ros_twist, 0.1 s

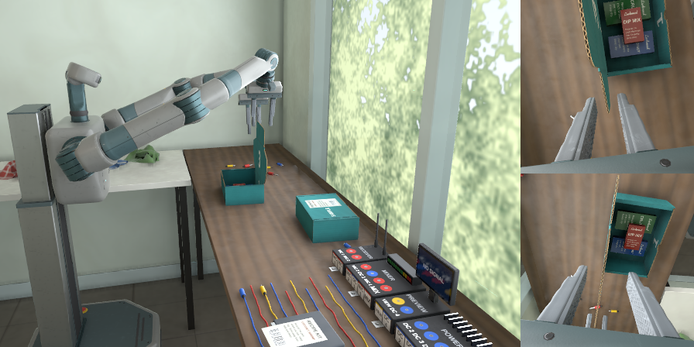R 744 -73 324, 1 34 -94, -100 5 1, 56. L 754 151 241, -2 -17 -99, -100 5 1, 30. Base. Camera 388 -1771 655, 19 94 -30, 98 -20 -1

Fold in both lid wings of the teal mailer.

right_twist: {linear: {x: 0.008, y: 0.002, z: 0.002}, angular: {x: 0.01, y: 0.04, z: 0.01}}
right_gripper: {position: 0.053}
left_twist: {linear: {x: 0.000, y: 0.000, z: 0.000}, angular: {x: 0.00, y: 0.00, z: 0.00}}
left_gripper: {position: 0.030}
cmd_vel: {linear: {x: 0.000, y: 0.000}, angular: {z: 0.00}}
